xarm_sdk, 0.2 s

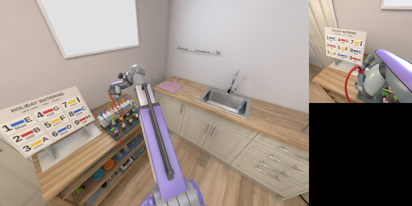R 596 -24 1338, -12 59 -80, 98 21 0, 0, tips 17 37 103, 19 60 104, 7 32 69, -8 29 63, -17 31 56. Base. Head -40 36. Camera 23 114 1696, 62 -52 -59, -64 -77 0
arm.set_servo_cartesian([595.7, -23.9, 1337.6, -179.8, -36.8, 101.7])
arm.set_gripper_position(0)
arm.move_thumb(17.2, 37.2, 103.2)
arm.move_index(18.6, 59.6, 104.4)
arm.move_middle(7.1, 32.3, 69.3)
arm.move_ring(-7.7, 28.6, 63.2)
arm.move_little(-17.5, 30.8, 56.3)
base.move(0.0, 0.0, 0.0)
head.move(-39.8, 36.2)

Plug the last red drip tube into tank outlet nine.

arm.set_servo_cartesian([595.4, -24.0, 1337.8, -179.8, -36.8, 101.7])
arm.set_gripper_position(3)
arm.move_thumb(18.6, 46.5, 98.9)
arm.move_index(20.5, 48.8, 97.7)
arm.move_middle(7.0, 32.5, 68.9)
arm.move_ring(-8.6, 28.8, 61.7)
arm.move_little(-16.4, 30.8, 56.7)
base.move(14.1, -66.3, 0.0)
